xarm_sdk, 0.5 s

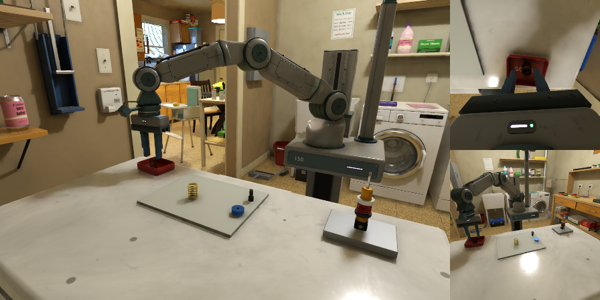R 601 -419 59, 0 0 -100, 7 -100 0, 37. Camera 1136 150 307, -83 -48 -30, -50 87 0
arm.set_servo_cartesian([600.7, -418.9, 58.9, 179.8, -0.2, 4.3])
arm.set_gripper_position(284)

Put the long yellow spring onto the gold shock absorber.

arm.set_servo_cartesian([639.8, -323.0, 87.8, 179.9, 0.2, 12.9])
arm.set_gripper_position(353)
